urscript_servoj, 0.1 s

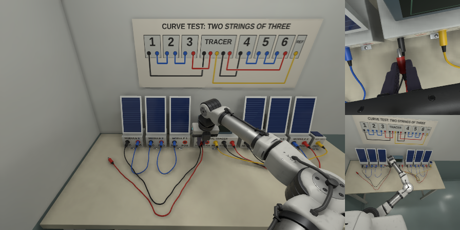R joints 61 96 -86 91 90 -80 28, 831 -139 86, 26 3 -96, 5 -100 -2, 14. Torso joints 652. Base. Head 0 30. Camera 260 0 568, 87 0 -50, 0 -100 0
servoj([1.0612, 1.6737, -1.4967, 1.5804, 1.5664, -1.4004, 0.4831])
rq_move(223)
set_torso([0.652])
set_base([0.000, 0.000, 0.0000])
set_head([-0.0001, 0.5225])

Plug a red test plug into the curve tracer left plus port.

servoj([1.0834, 1.6442, -1.5201, 1.5152, 1.5346, -1.3822, 0.4449])
rq_move(255)
set_torso([0.651])
set_head([0.0017, 0.5238])
